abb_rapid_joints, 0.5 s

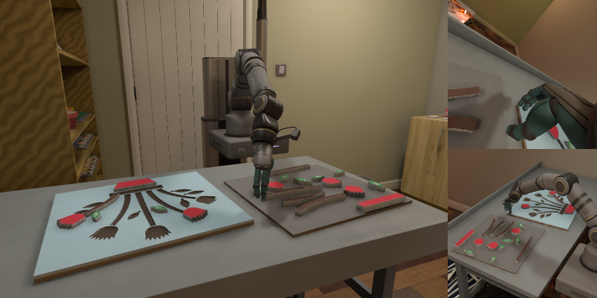R joints 16 50 3 72 -36 28 51, 640 -176 63, 0 0 -100, 79 -61 0, 39, tips 12 14 105, 18 65 105, 4 65 105. Torso joints 522. Base. Camera 1215 -472 329, -92 31 -24, 33 95 -2
MoveAbsJ [15.6,49.8,2.6,72.2,-36.0,27.7,51.0], vmax, fine, tool0;
g_MoveTo 38.6;
Set_thumb [12.5,13.8,104.7];
Set_index [17.9,64.8,105.2];
Set_middle [3.8,65.3,105.0];
Set_torso [522.1];
Set_base [0.0,0.0,0.0];

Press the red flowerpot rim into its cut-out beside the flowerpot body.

MoveAbsJ [9.3,52.6,13.7,67.4,-39.7,29.1,42.6], vmax, fine, tool0;
g_MoveTo 39.4;
Set_thumb [11.9,13.5,104.7];
Set_index [18.2,65.0,105.2];
Set_middle [3.8,65.1,105.0];
